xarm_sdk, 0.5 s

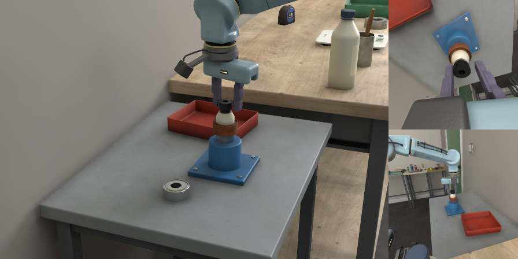R 623 196 150, 1 -1 -100, -97 26 -1, 38. Camera 262 1191 555, 35 -84 -41, -92 -38 -1
arm.set_servo_cartesian([622.8, 195.6, 150.1, -179.5, -0.3, -105.0])
arm.set_gripper_position(449)

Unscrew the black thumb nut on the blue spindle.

arm.set_servo_cartesian([621.8, 195.5, 150.1, -179.6, -0.3, -104.9])
arm.set_gripper_position(0)
